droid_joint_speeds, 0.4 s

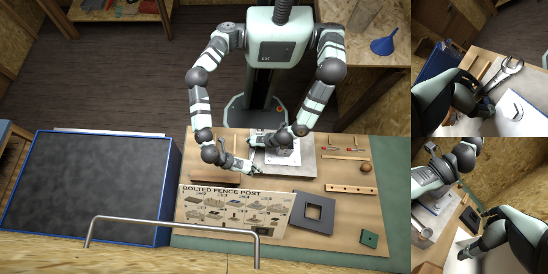R joints 106 24 46 53 -12 -56 -79, 637 -94 191, 6 33 -94, 15 93 34, 61, tips 12 -10 103, 13 89 104, 6 37 62, -8 34 56. L joints 118 -10 14 82 -33 -27 -66, 480 -58 71, 0 0 -100, 15 99 0, 21, tips 18 -15 89, 14 -62 92, 5 -36 62, -8 -34 55. Torso joints 707. Base. Camera 889 -161 1136, -38 -12 -92, -10 99 -9

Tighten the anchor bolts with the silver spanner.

[-0.01, -0.01, 0.00, -0.02, 0.00, -0.01, 0.00, 0.25, 0.000, 0.000, 0.000, 0.000, 0.000, 0.000, 0.000, 0.000, 0.000, 0.000, 0.000, 0.000, -0.01, 0.00, 0.00, -0.01, 0.00, -0.01, 0.00, 0.74, -0.012, -0.002, 0.001, 0.000, 0.000, 0.000, 0.000, 0.000, 0.000, 0.000, 0.000, 0.000, 0.000, 0.000, 0.000, 0.000]
